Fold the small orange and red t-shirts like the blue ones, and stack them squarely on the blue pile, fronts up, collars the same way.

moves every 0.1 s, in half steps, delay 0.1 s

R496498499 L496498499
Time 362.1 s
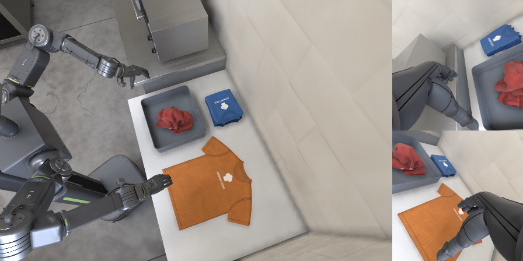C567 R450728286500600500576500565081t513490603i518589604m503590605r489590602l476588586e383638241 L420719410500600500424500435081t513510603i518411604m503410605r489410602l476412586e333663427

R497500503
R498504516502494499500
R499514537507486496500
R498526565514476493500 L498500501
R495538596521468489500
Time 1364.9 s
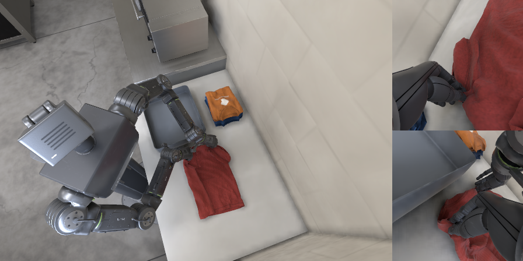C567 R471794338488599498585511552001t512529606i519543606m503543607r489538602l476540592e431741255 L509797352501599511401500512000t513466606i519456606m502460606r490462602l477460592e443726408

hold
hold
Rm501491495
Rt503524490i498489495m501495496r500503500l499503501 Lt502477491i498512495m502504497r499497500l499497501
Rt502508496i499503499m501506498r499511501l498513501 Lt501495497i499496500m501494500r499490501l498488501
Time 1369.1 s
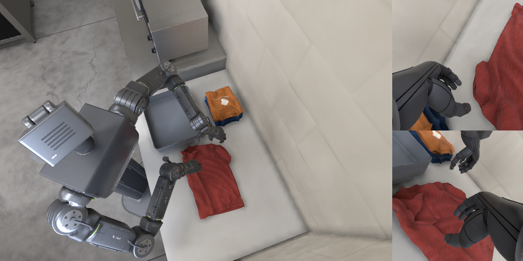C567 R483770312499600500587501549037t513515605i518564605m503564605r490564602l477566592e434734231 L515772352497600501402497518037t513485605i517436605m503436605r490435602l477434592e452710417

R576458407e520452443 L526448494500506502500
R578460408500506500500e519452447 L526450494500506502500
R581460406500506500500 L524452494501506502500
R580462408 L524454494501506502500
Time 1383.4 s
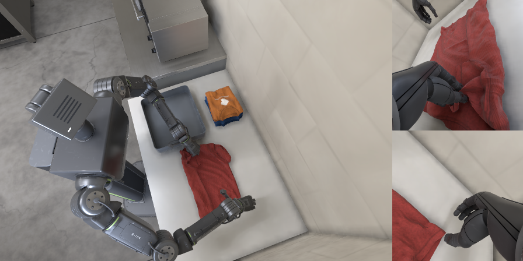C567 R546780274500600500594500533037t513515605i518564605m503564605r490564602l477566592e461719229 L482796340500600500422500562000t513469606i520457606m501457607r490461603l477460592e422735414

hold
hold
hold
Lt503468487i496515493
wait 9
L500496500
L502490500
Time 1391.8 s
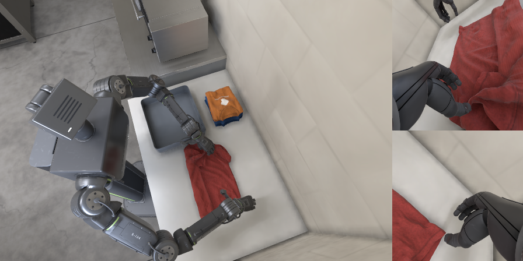C567 R546780274500600500594500533037t513514605i518564605m503564605r490565602l477566592e461719229 L499785342500600500418500557038t513486605i517435605m504435605r489435602l477433591e433732413

R500514502 L557466510500470498500l500498500
R500518502 L571470511500464498500l500498500
R499520504 L577480513500460498500
R500522502 L582496512500460500500
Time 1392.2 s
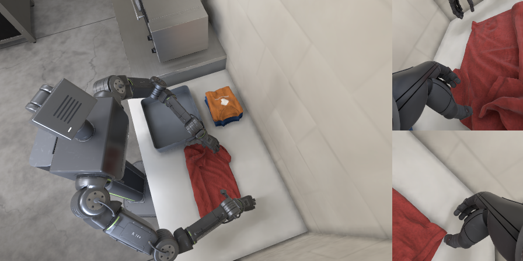C567 R546782274500600500594500533039t512513605i518565605m503565605r490565602l477567592e461720230 L507780343500600500411500545048t513491605i517431605m504431605r489430602l477429591e436733410

R500522502 L582508512500460500500
R500520502 L569514511500466500500
R500516502 L554516507500474498500
L532510506
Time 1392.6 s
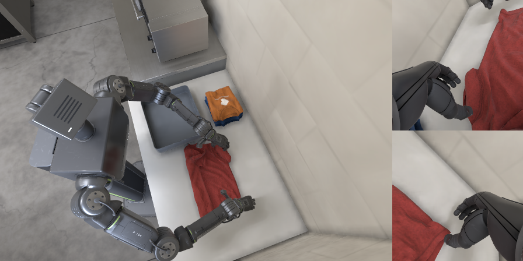C567 R546786274500600500594500533039t512513605i518565605m503565605r490565602l477567592e461721232 L520781345499600500403499525048t513491605i517431605m504431605r489430602l477428591e442735402

L516506504
hold
L500500500
R498498501
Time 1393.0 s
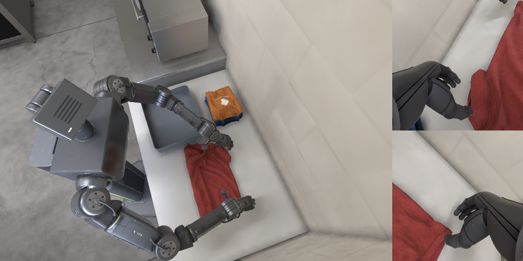C567 R546787274500600500594500533039t512513605i518565605m503565605r490565602l477567592e461721233 L524782346500600500402500519048t513491605i517431605m504431605r489430602l477428591e444735399

hold
L498500501
R498502501 L499504506e505494503
R500504502 L500510510
R499510504500500502500 L502518515500500502500
R501514504 L503526519
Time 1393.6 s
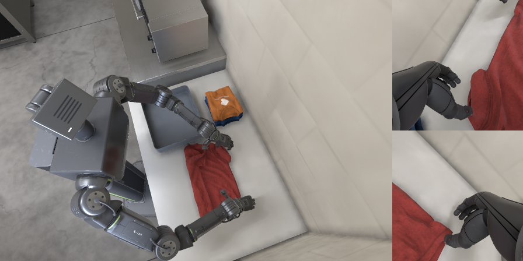C567 R546788274500600500594500533039t512513605i518565605m503565605r490565602l477567592e461721233 L524783346500600500402500519048t513491605i517431605m504431605r489430602l477428591e444735399

R501520504499500504500 L503532521501500504500
R501522504 L503536519
R501526502 L501538515
R500526502500502502500 L500540510
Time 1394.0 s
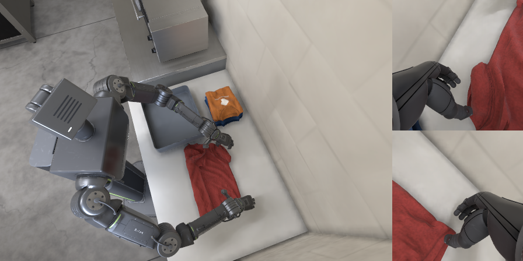C567 R547791275498600500594502533039t512513605i518565605m503565605r490565602l477567592e462722236 L525788349498600500402498519048t513491605i517431605m504431605r489430602l477428591e444735400

R500528502 L498542508
R498528500 L499542506
R498526500 L499536504
R498522500 L498528501
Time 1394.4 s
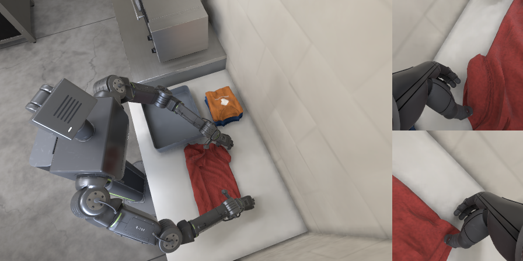C567 R547795275497600500594503533039t512513605i518565605m503565605r490565602l477567592e463723239 L525794350498600500402498519048t513491605i517431605m504431605r489430602l477428591e443736398

L498518501
hold
hold
hold
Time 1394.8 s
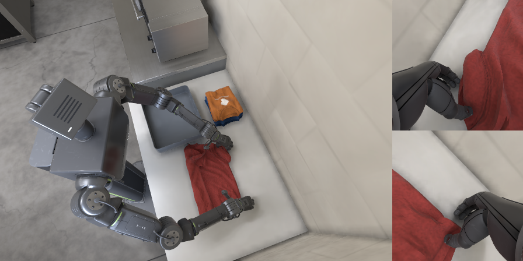C567 R547798275497600499595503533039t512513605i518565605m503565605r490565602l477567592e463723241 L526798351498600500402498519048t513491605i517431605m504431605r489430602l477428591e443736397

Lm499499500
hold
Rt500501500r500499500 Li500501500m499500500r500501500l500502500
Rt500505500i500495500m500495500r500495500l500496500 Lt500495500i500505500m500505500r500505500l500507500
hold
Rt500505500i500495500m500495500r500494500l500495500 Li500505500r500505500l500506500
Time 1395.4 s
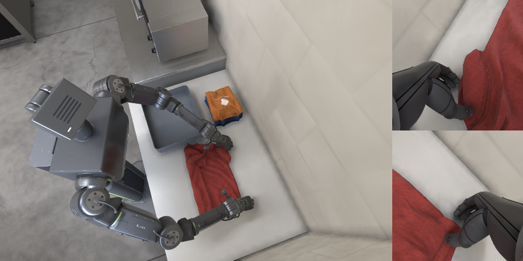C567 R547798275497600499595503533032t512516605i518561605m503562605r490561602l477564592e463723241 L526798351498600500402498519043t513490605i517433605m503434605r489434602l477434591e443736397

Rt500505500i500495500m500495500r500494500l500495500 Lt500495500i500505500m500505500r500505500l500506500
Rt500505500i500495500m500495500r500494500l500495500 Li500505500r500505500l500506500
Rt500505500i500495500m500495500r500494500l500495500 Lt500495500i500505500m500504500r500505500l500506500
Rt500505500i500495500m500495500r500494500l500495500 Lt500495500i500504500m500504500r500505500l500505500
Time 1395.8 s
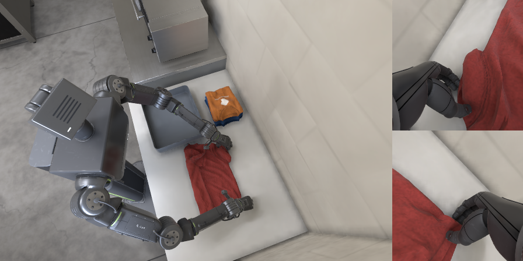C567 R547798275497600499595503533023t512521605i518556605m503556605r490555603l477559592e463723241 L525798351498600500402498519037t513487605i517438605m503439605r489439602l477440591e443736397

R498500501t500505500i500495500m500495500r500494500l500495500 Lt500495500i500504500m500504500r500505500l500505500
Rt500505500i500495500m500495500r500494500l500495500 Lt500494500i500504500m500504500r500505500l500505500
Rt500506500i500495500m500495500r500494500l500495500 Lt500494500i500504500m500504500r500506500l500505500
Rt500506500i500495500m500495500r500494499l500495500 Lt500493499i500504500m500504500r500506500l500504500
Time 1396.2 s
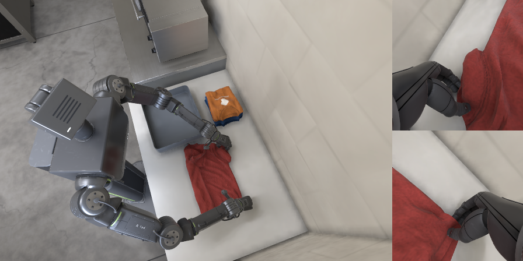C567 R547798275497600499595503533012t512526605i518550605m503550605r490548603l477553592e463723241 L525798351498600500402498519029t512484605i517443605m503443605r489445602l477446591e443736397

Rt500506500i500495500m500495500r500494499l500495500 Lt500493499i500505500m500504500r500506500l500504500
Rt500507500i500494500m500495500r500494500l500495500 Lt500493500i500505500m500504500r500506500l500505500
Rt500507500i500494500m500494500l500494500 Li500505500m500504500r500506500
Rt500509499i500493498m500494499r500497500l500494500 Lt501495500i500505500m500505500r500506500l501505500
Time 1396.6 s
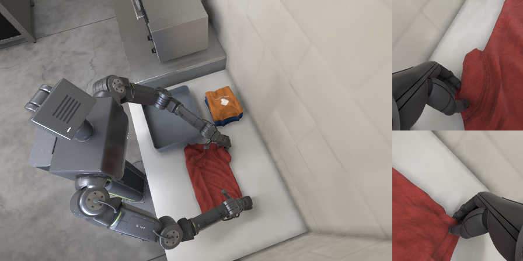C567 R547798275497600499595503533002t512530606i518545606m503545606r489541602l477547592e463723241 L525798351498600500402498519018t512478605i517448605m503448605r489453603l476452591e443736397

Rt501505499m500493499l500494500 Lt501493500i500505500m500505500r500506500l501505500
Rt502515495i499493497m501496497 Lt501493500i500505500m500505500r500506500l500505500
Rt503524491i498489496m501494496 Lt500493500i500506500m500505500l500505500
Rt504530487i498485494m501492495 Lt500492499i500506499m500505500
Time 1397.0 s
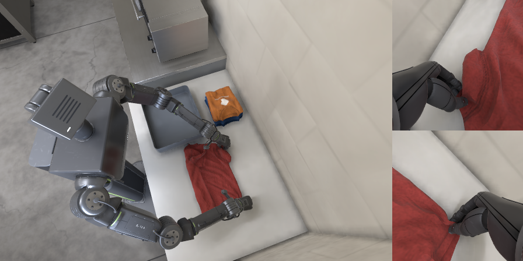C567 R547798275497600499595503533000t511532606i518544606m503544606r489538602l477540592e463723241 L525798351498600500402498519006t512473605i517454606m503455605r489461603l477459592e443736397

Lt500492499i500506499m500505500
Lt501492500i500505499m500506500
Lt501496499i500503499m500502499
Lt502485496i499507498m501504498
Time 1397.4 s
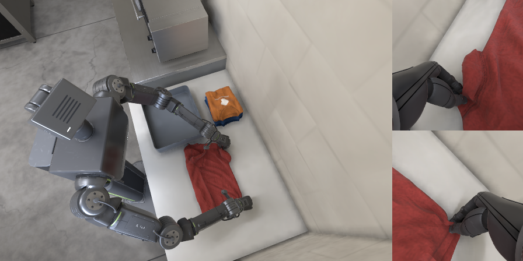C567 R547798275498600499595503533000t511532606i518543606m502543606r489538602l477540592e463723241 L525797351498600500402498519000t512471606i518457606m503458607r489462603l477461592e443736397

Rt504529488 Lt503476491i499512495m501507496
Lt504472488i498515493m501509496
hold
Lt503471488i496513494
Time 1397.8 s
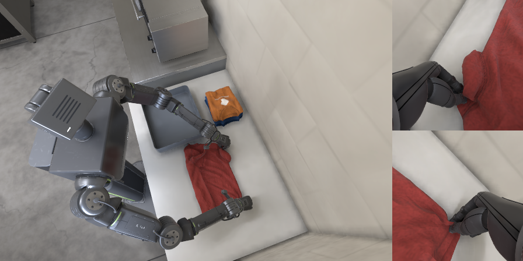C567 R547798275498600499595503533000t511533606i518543606m502544606r489538602l477540592e463723241 L525797351498600500402498519000t512469606i520458606m502459606r489462603l477461592e443736397

hold
Rt504529488
Li496515493m502509495
hold
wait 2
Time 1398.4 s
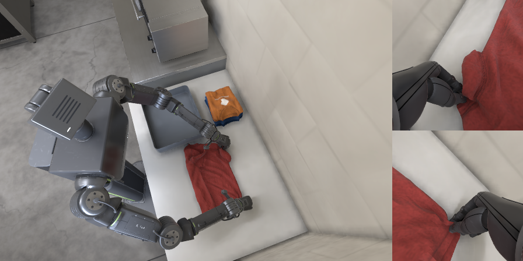C567 R547798275498600499595503533000t511533606i518544606m502544606r489538602l477540592e463723241 L525797351498600500402498519000t512469606i518457606m504459606r489462603l477461592e443736397

hold
hold
hold
L498504501
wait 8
R498496500 L500498502
R496492499500500498500 L500490502
R496484499501500496500 L501478504499500496500
R494476499501500494500 L503466505499500494500
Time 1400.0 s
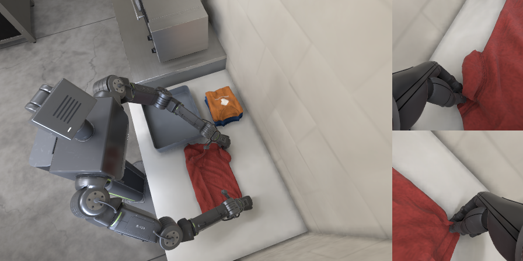C567 R547797275498600499595502533000t511533606i518544606m501544606r489538602l477540592e463724240 L526797351498600500402498519000t512469606i518457606m504459606r489462603l477461592e443736397

R492470498502500492500 L501458504498500491500
R492468498502500492500 L503456505
R492468498502498492500 L503456505498500493500
R494470499502500492500 L505458503498500493500
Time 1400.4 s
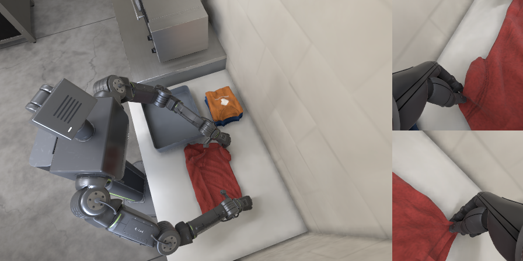C567 R547793275502600500595498533000t512533606i518544606m501544606r489538602l477540592e461724237 L526791351501600500402501519000t512469606i518457606m504459606r489462603l477461592e442735400

R494474501 L503462503499500494500
R496480499503500497500 L501470502
R496486501 L500480502501500496500
hold
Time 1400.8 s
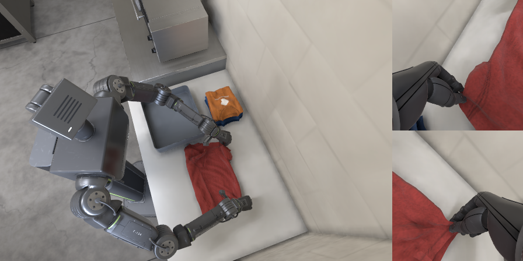C567 R546790275504600501594496533000t512533606i518544606m501544606r489538602l477540592e459723233 L527786352504600499402504519000t512469606i518457606m504459606r489462603l477461592e442735402

hold
hold
R498498500
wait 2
R492494498501500496500 L494494501499500498500
R486490497502500492500 L486490499498500493500
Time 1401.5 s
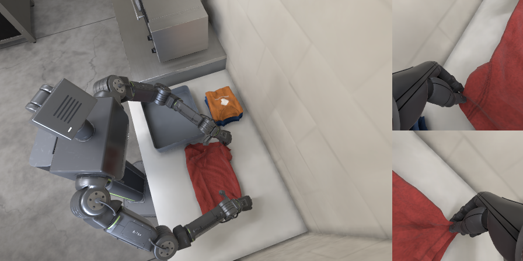C567 R546789275505600502594495533000t512533606i518544606m501544606r489538602l477540592e459723233 L527785352505600499402505519000t512469606i518457606m504459606r489462603l477461592e442734402

R479488495503500486500e477504470 L476484496497500487500
R471486493506500483500 L469480492496500483500
R467486492507500481500 L463482493497500481500e460510519
R465488491507500481500 L459484492495500480500e456510518
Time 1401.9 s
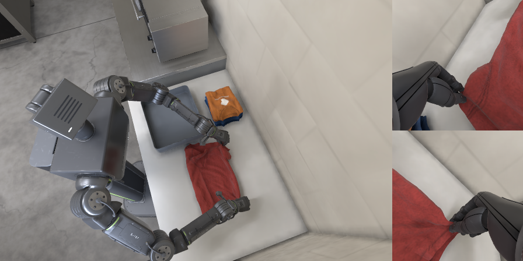C567 R544787274511599504594488533000t512533606i518544606m501544606r489538602l477540592e456724229 L524783351512599498403512519000t512469606i518457606m504459606r489462603l477461592e439735404

R467492492507500481500 L457488490495500480500e453512513
R469494492507500481500 L455492489497500481500e451514508
R469496492507500481500 L455494489497500481500e449516506
R469498492507500481500 L455496489497500481500e448516502
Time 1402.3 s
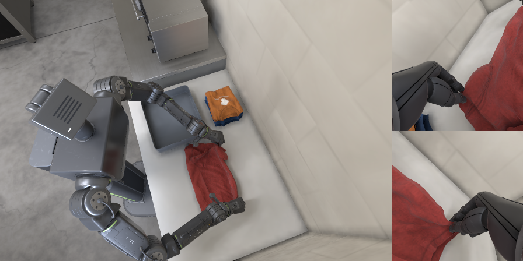C567 R539786273521597507592478532000t512533606i518544606m501544606r489538602l477540592e449726224 L518781350522597496404522519000t512469606i518457606m504459606r489462603l477461592e431737406

R469500490507500481500 L455498489497500481500e447516499
R467502492506500483500 L455502489496500483500
R467506492506500483500 L457508490496500483500
R466512489506500485500 L460514488496500483500
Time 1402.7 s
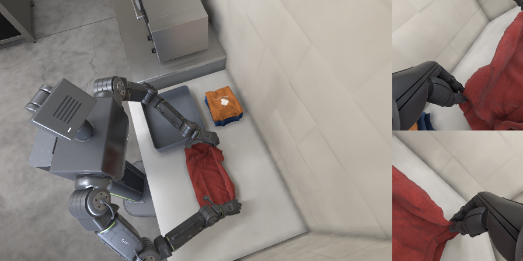C567 R535786272530595510589468531000t512533606i518544606m502544606r489538602l477540592e441730222 L512781348532595494407532518000t512469606i518457606m504459606r489462603l477461592e423740407

R466516489506500485500 L461518490496500483500
R466518489506500485500 L462520489498500485500
R465518491505500487500 L461522490497500487500
R467520492505500489500 L463524491498500489500
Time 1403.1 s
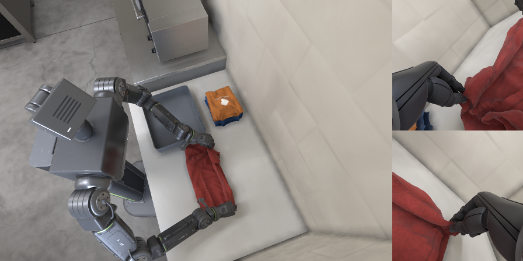C567 R529789270539591514586459530000t512533606i518544606m502543606r489538602l477540592e431735222 L506784346540591492411541517000t512469606i518457606m504459606r489462603l477461592e412743404

R467522492502500490500 L463526491498498491500
R469522490502500492500 L465524491498498491500
R473520493501500494500 L471522491
R477516494501500494500 L477518494499500494500
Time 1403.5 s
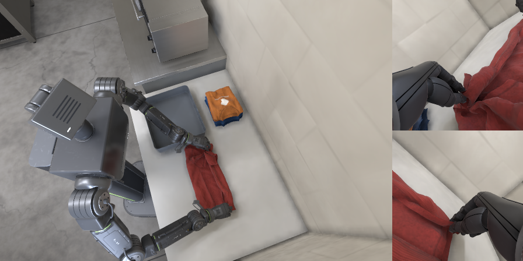C567 R525792269543589515584455529000t512533606i518544606m502543606r489538602l477540592e426737223 L501787345544589491412545516000t512469606i518457606m504459606r489462603l477461592e406744401

hold
hold
L496502499
hold
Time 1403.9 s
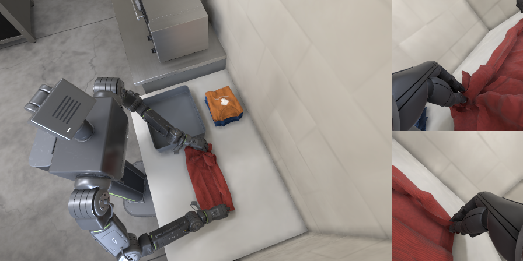C567 R523793268544588516583453529000t512533606i518544606m502543606r489538602l477540592e422739225 L499789344546588491413547517000t512469606i518457606m504459606r489462603l477461592e402745399

R498500500
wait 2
R496498499 L494498501
R494498499 L492498498
R488498497500500498500 L486496497499500498500
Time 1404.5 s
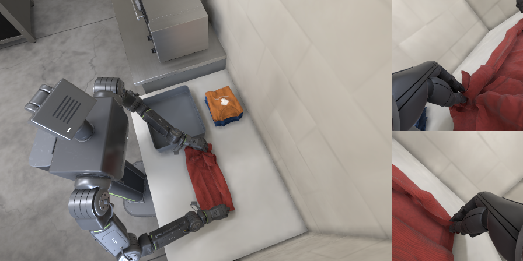C567 R523793268544588515583453529000t512533606i518544606m502543606r489538602l477540592e422739225 L499789344546588491413547517000t512469606i518457606m504459606r489462603l477461592e402745399

R487498495 L481496493e488500499
R483498494 L478496490
R483496492500500498500 L478496490499500498500
R483498492500500498500 L478496490
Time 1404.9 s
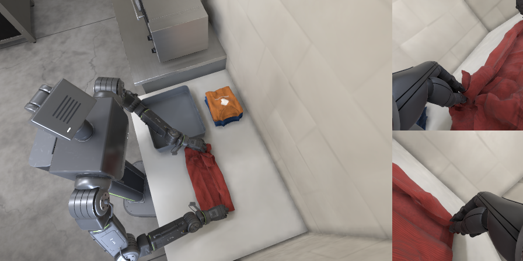C567 R521793267545588516583452529000t512533606i518544606m502543606r489538602l477540592e420739224 L496789343547588491414548516000t512469606i518457606m504459606r489462603l477461592e400745398

R483498492501500496500 L478498490499500496500
R483498492 L476498490
R483498494 L478498490
R485496494500500498500 L479498493500500498500
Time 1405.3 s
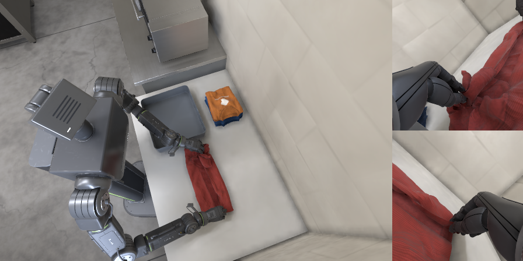C567 R519793266546587516582451529000t512533606i518544606m502543606r489538602l477540592e417739224 L493788341548587491414549516000t512469606i518457606m504459606r489462603l477461592e397746397

R489498495500500498500 L485498494
R493498496
L494498499
hold
